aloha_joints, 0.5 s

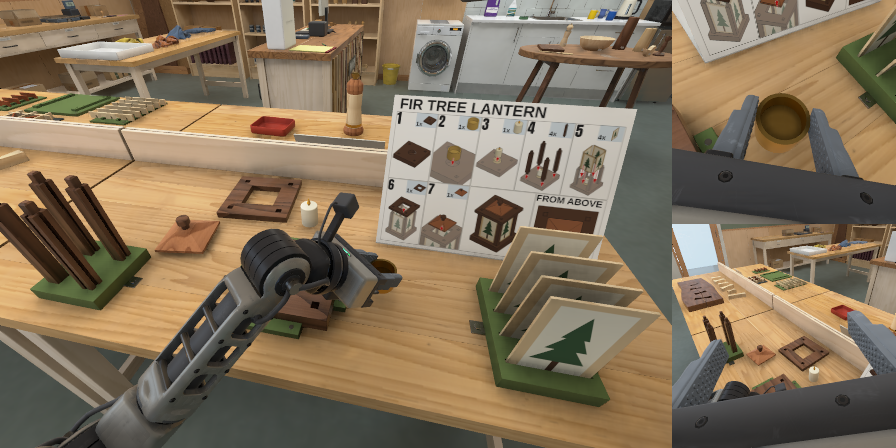R joints 71 41 -15 139 -105 76 25, 354 -80 454, 63 77 -11, 77 -60 19, 110. L joints 21 11 -35 119 -153 72 -1, 451 -32 80, 54 -62 -57, -75 -66 0, 46. Torso joints 405. Base. Camera 125 8 438, 77 8 -64, 10 -100 0
[0.368, 0.192, -0.617, 2.071, -2.668, 1.262, -0.012, 0.42, 1.231, 0.709, -0.254, 2.427, -1.835, 1.318, 0.431, 1.00, 0.405, 0.000, 0.000, 0.000]

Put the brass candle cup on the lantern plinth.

[0.275, 0.347, -0.406, 2.207, -2.642, 1.299, 0.054, 0.33, 1.232, 0.709, -0.254, 2.427, -1.834, 1.319, 0.431, 1.00, 0.404, 0.000, 0.000, 0.000]
